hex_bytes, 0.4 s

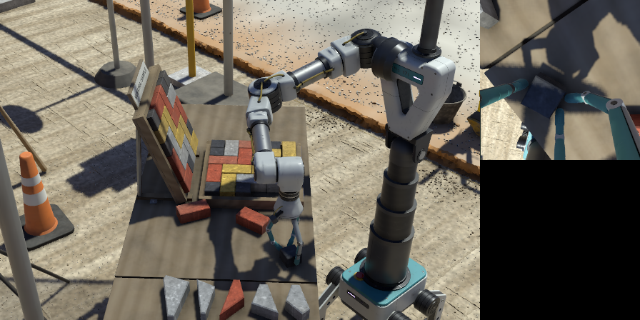R 144 1410 1530, 0 100 -1, -43 1 90, 51, tips 0 -65 200, 13 8 200, -14 7 200. Base. Camera 2288, 0 58 82, 100 0 0

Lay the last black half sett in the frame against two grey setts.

800800800800800800E588009497F77597A27CB8A37AB7CD800800800
